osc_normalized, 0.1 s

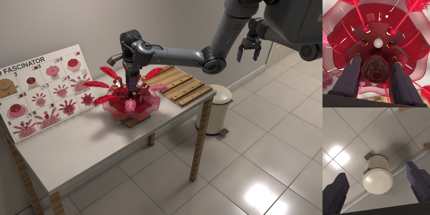R 509 -126 889, 0 0 -100, 0 100 0, 94. L 222 595 982, -1 1 -100, 99 13 -1, 50. Base. Camera -804 737 1703, 75 -21 -63, -23 -97 5

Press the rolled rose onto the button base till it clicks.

[0.000, 0.000, 0.000, 0.000, 0.000, 0.000, -1.00, 0.000, 0.000, 0.021, 0.000, 0.000, 0.000, -0.06, 0.000, 0.000, 0.000]
